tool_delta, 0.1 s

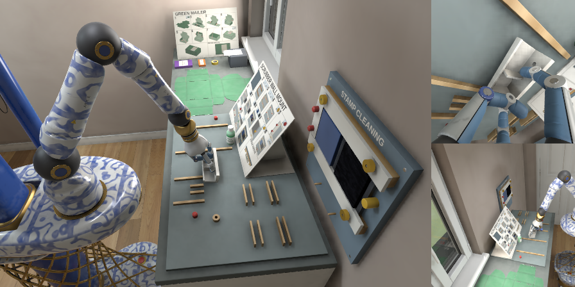R -72 761 722, 28 96 2, 96 -28 9, 57, tips 0 28 100, 36 21 147, -35 21 147. Base. Camera 801, -3 67 74, 100 4 0

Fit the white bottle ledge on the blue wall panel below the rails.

R500500507500500500501t500500501i500500500m500500500 B500500500
